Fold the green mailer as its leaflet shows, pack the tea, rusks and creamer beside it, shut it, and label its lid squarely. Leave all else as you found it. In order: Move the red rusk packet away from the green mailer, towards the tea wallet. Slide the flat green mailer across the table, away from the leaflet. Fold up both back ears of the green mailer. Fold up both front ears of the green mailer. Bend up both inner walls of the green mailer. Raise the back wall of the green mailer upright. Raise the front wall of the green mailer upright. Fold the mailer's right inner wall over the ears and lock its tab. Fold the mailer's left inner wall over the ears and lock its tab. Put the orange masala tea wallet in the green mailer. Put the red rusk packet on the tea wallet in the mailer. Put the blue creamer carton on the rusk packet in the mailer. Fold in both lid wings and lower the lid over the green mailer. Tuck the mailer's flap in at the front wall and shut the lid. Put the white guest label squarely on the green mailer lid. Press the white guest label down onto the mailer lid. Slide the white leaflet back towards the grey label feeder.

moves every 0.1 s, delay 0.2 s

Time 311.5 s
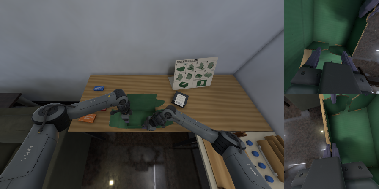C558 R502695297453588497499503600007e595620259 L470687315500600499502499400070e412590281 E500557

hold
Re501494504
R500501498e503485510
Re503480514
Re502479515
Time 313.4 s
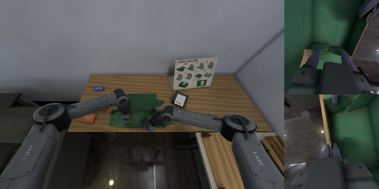C558 R502696297453588497499503600022e596600272 L470687315500600499502499400069e412590281 E500557

R504494501500500500511
R513479502500501500500
R522466503500504499505
R525467505499507499500e525477494
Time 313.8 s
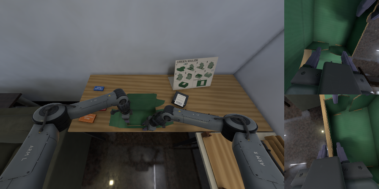C558 R504691297453588497500503600033e599597272 L470687315501600499502499400069e412590281 E500557

R525474507498510498504
R525479508497514497500
R525483509497516497504
R526485510497517497500
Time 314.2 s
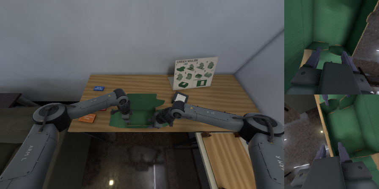C558 R515679300456590502516506599042e609589269 L470687315500600499502499400069e412590281 E500557

R526486510496517498500
R526487510496517498500
R526489509497518498505
R526491510497518499500
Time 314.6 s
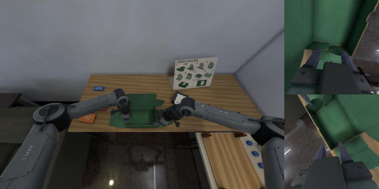C558 R527672305460591508542510590046e616585264 L470687315500600499502499400069e412590281 E500557

R528493509496517500503
R528493509497517501500e515493486
R528495509497517502500e514493486
R528497509497517502500
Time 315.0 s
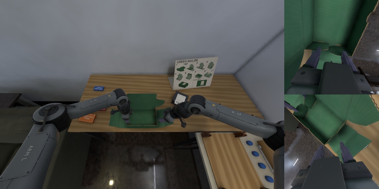C558 R539669309464592515565514575054e622583258 L470687315500600499502499400069e412590281 E500557

R529498509497517502500
R531500507497517502500
R532503506497517503503
R533506506497517503500
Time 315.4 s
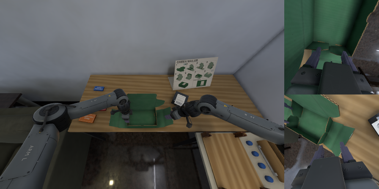C558 R552668313465592520581519555054e628582251 L470687315500600499502499400069e412590281 E500557

R535508506497517503500
R536511504497517504500
R532510503498515504500
R518506501499508502500
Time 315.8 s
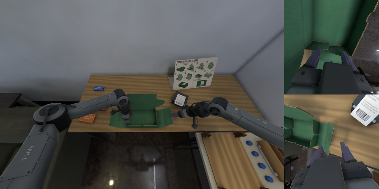C558 R567671316466591525592526530057e633582243 L470687315500600499502499400069e412590281 E500557

hold
hold
hold
R505515505500505502503
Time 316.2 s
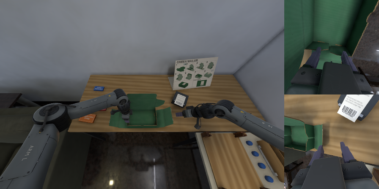C558 R572673316466590526593528523057e635583240 L470687315500600499502499400069e412590281 E500557

R510529511501509505500e497510502
R506531510501508505500
R500526510501505503500
R493524508
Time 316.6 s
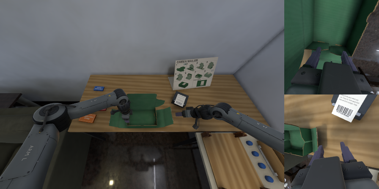C558 R574682319464588530593533515057e633586241 L470687315500600499502499400069e412590281 E500557

R490520507501501500500
R493512504
R498503501
R494497499
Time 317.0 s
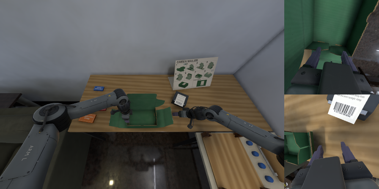C558 R571691323463587532593534513060e630591245 L470687315500600499502499400069e413590281 E500557

R484492499500500501500
R472485500500497508500
R465479501500495513500
R463480500500496511500e496500506
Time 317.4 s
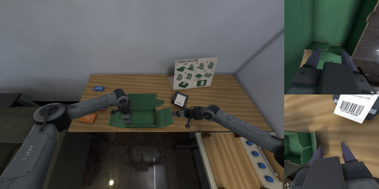C558 R563687323459585531591539515060e629591246 L470687315500600499502499400069e412590281 E500557

R462485500501497507500e494500509
R459493502503497506500e490506511
R455500503504498506500
R453505504505499504500
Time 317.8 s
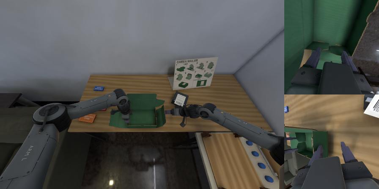C558 R546680323446578530584550520060e626593250 L470687315500600499502499400069e412590281 E500557

R454509504506500500497
R465513503506503494500
R478515503505506488500
R486514501504508485494e479505518
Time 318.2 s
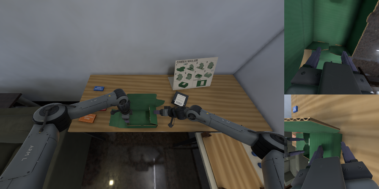C558 R527684325446576537584548524060e618600256 L470687315500600499502499400069e412590281 E500557

R492513500504509483488
R497512499503509483500
R497513497502509484489
R500516497501509484500
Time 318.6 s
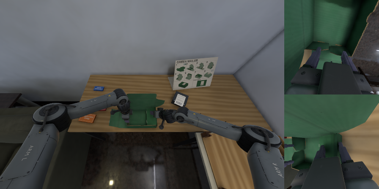C558 R523688326471583547596525514046e608602263 L470687315500600499502499400069e412590281 E500557

R498518495500508486490
R500517495499506490490
R500516495499504494490
R502513496499502497500
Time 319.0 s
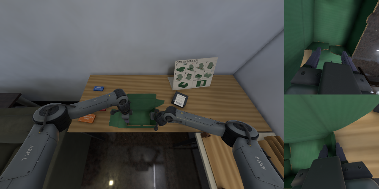C558 R525693326497586551600503502028e597607268 L470687315500600500502500400069e412590281 E500557

R504512496498500499490
R505512496498500499490
R505512496499500498497
hold
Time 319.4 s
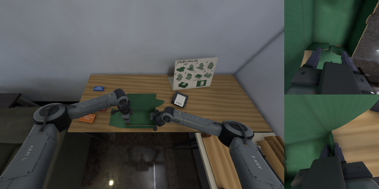C557 R526694326498586551600502501022e597607267 L470687316501600500502500400069e412590281 E500557

R505512496498501496500
R507515496498503492496e485505505
R510519496499505488509e477509507
R512519496499507486505
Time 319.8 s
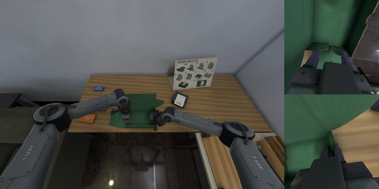C557 R526694326500586551600500499025e596607268 L470687316501600500502500400069e412590280 E500557

R513519496499508485500
R512523496499506487500
R512528495499504491490
R512531495
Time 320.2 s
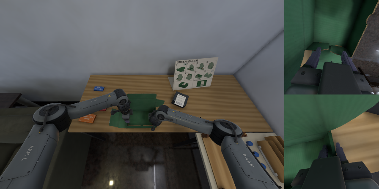C557 R526695326513585550599489494031e588610270 L470687315501600500502499400069e412590280 E500557

R512532495499503493496
R512530494499503493500
R500500497500500500500 L500502497500500500500
hold
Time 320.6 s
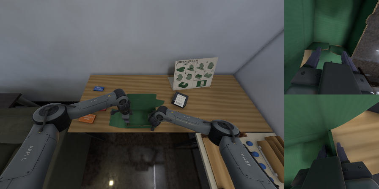C557 R528699326513586550599489494026e588611269 L470687316501600499502499400069e412590280 E500557

L501501496
hold
hold
hold
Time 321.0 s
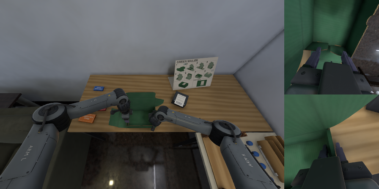C558 R526697326511586551599490494029e589611270 L470686315500600499502499400069e412590281 E500557

R500500498499499502496 L500506501
R500499497499497505500 L500508502501501500500
R500499497499496506500 L499510503
R500499498499497505500 L498512503501501500500
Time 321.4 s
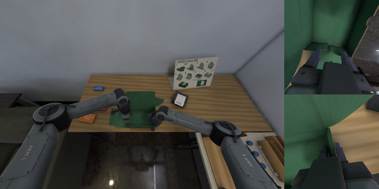C558 R526697325507586550600494496029e591610269 L470686315500600500501500400068e412590281 E500557

R500499499500498503500 L498513502
hold
hold
R501500500500500500490
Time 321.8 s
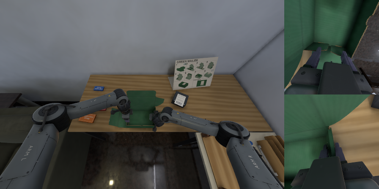C558 R526697325501587550600499500025e595609268 L471687316501600501500501400068e412590281 E500557

R501500500500500500490
R500500500500500500490
R500500500500500499491
R499501500500500498492
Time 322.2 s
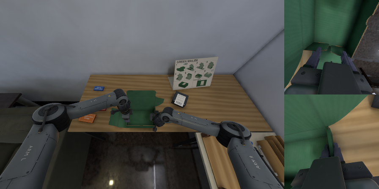C558 R526696325500587550600501500016e596608268 L470687316500600502500502400068e412590281 E500557

R499501500500500499492
R499501500500500499493
hold
hold
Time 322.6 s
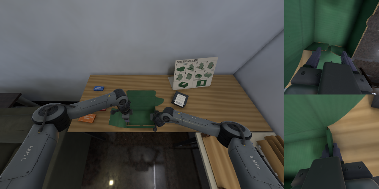C558 R526696325500587550600501499014e596608267 L470687316500600502501502400068e412590281 E500557

hold
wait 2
R498500499500500499510e495498503 L497511500
R499501498500501498507 L498510500
R504504498500503494500
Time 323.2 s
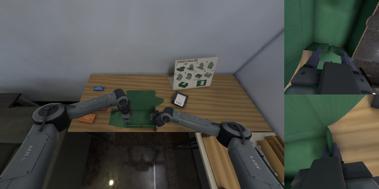C558 R526696325500587550600500499021e595608268 L471687316501600502501502400068e412590281 E500557

R506507498500505491500
R505507499500506489500
R507508499500507489496
R505511499500505492500
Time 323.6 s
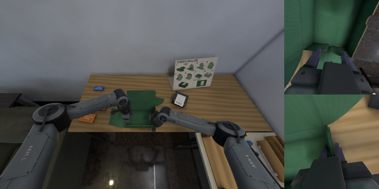C558 R527698324510586550599492494025e589611269 L471687316501600502500502400068e412590281 E500557

R503515499
hold
hold
R500508497
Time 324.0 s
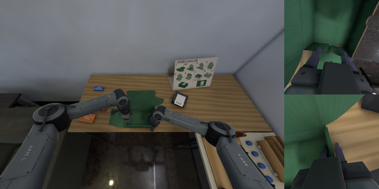C558 R528700325518585549598485490024e585613269 L470687316500600502500502400068e412590280 E500557

L497510499
hold
R500510497
R500513497500502498510
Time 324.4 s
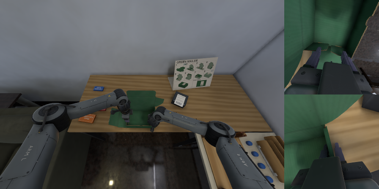C558 R528700325518585549598484490023e585613269 L470687316501600501500501400068e412590280 E500557

R500513497500503498505
R500513497
R499514497500501499500
R498513498501500500500
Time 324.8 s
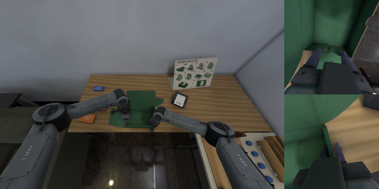C558 R528702325518586548598485490032e585614269 L470687316501600501500501400068e412590280 E500557

R499512498502500500500
hold
hold
hold
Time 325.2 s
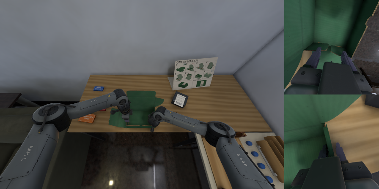C558 R528702324516587547599486491029e585613269 L470687316501600501500501400068e412590280 E500557

hold
R498502499503498504500e511493501
R497494500503496509500
R499497500503497506500
R500504500
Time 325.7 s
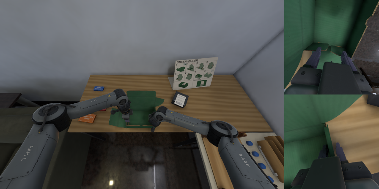C558 R527700324509588548600493494029e590610269 L471686316501600501500501400068e412590281 E500557

hold
R500503499
hold
R500503499
L496507499
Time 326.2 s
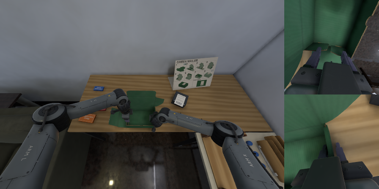C558 R527701324507587549600494495029e591610269 L471687316501600501500501400068e412590281 E500557

L493493499499499500500
L488477500499496499496e486485499
L487472501501492497500e478481496
L486478501501488495493
L486486499501485494500
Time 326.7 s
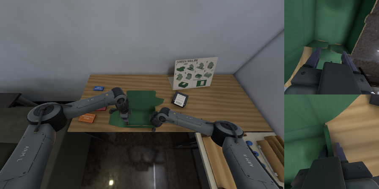C558 R527701324507587549600494495029e591610269 L467680316502600501504501400069e406585280 E500557

R500503499501500500500 L485489500501483494500
L485491500501483494500
L485491500501483494496
R500503499 L485491500501483494500
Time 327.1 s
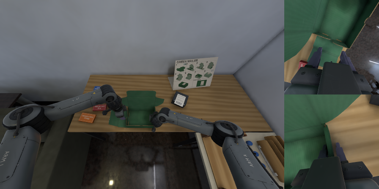C558 R527701324507587549600494495029e591610269 L461673316510599504528501404062e394584274 E500557

L484491500501483494500
L484493500501483494500
L483495501500483494500
L481497500500483493500
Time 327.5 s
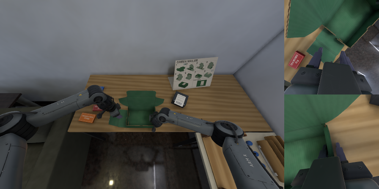C558 R527701324507587549600494495029e591610269 L454669317518598510552499415058e383584266 E500557

L480500500500483493500
L478503500499483493500
L477505500498484493497e482498480
L477505500498484493500
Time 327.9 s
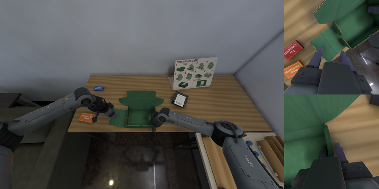C558 R527701324507587549600494495029e591610269 L445668317524596515573492432058e374585257 E500557

L477506501499483493497
L476507500499483493500
L476506500498483493500
L476506500498484493500
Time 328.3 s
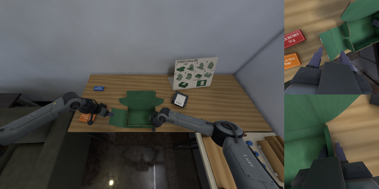C558 R527701324507587549600494495029e591610269 L435670317530593520586482453055e367585248 E500557

L477507500499485493500
L486504500499490496500
L496501500500497499500
hold
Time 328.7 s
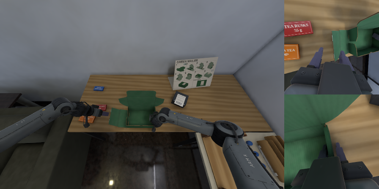C558 R527701325507587549600494495029e591610269 L425673318534591525593472475055e363585241 E500557

hold
L490516502501494503505
L481532505502489506500
L483536505501489506500
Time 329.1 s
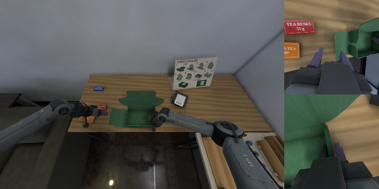C558 R527701324507587549600494495029e591610269 L424674318533590527593472477055e363586241 E500557

L490532506501491505500
L499528507
L506524507e510510511
L505514504
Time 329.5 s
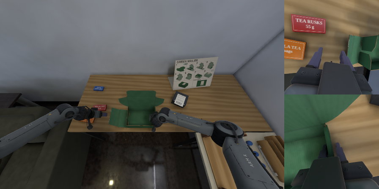C558 R527701324507587549600494495029e591610269 L418689321522592532598480491060e367592243 E500557

L503504501
L508499499
L516495499500500499500
L521489500500502493500
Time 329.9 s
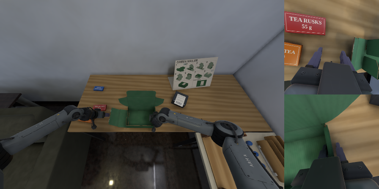C558 R527701324507587549600494495029e591610269 L421694323521592533598480491060e369594246 E500557

L522483501500505486500
L528480500500507482500
L534480500500506483500
L537482500500505487500
